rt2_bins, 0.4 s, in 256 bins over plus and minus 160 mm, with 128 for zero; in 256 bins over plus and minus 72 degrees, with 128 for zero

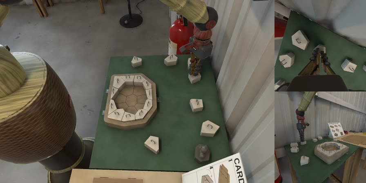R 784 11 55, 0 0 -100, 21 -98 0, 3. Base. Camera 436 -567 780, 7 60 -80, 97 -23 -9

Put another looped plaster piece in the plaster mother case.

0 63 117 171 128 128 94 255 128 128 128
